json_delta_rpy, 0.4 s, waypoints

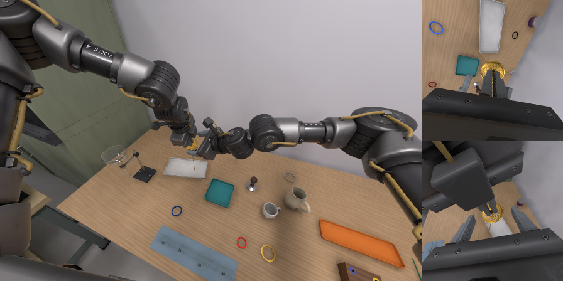R 535 139 331, 42 77 -48, 90 -30 30, 80. L 540 162 329, 38 -5 -92, 92 -9 38, 4. Head 9 41. Camera 134 13 711, 74 11 -66, 15 -99 0

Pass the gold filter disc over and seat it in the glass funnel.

{"right": {"position": {"x": -30.4, "y": -56.2, "z": 36.2}, "rotation": {"roll": 0.0, "pitch": 0.0, "yaw": 0.1}}, "left": {"position": {"x": -7.2, "y": 32.9, "z": 22.2}, "rotation": {"roll": 1.7, "pitch": 0.2, "yaw": 1.3}, "grip": 0.00}}
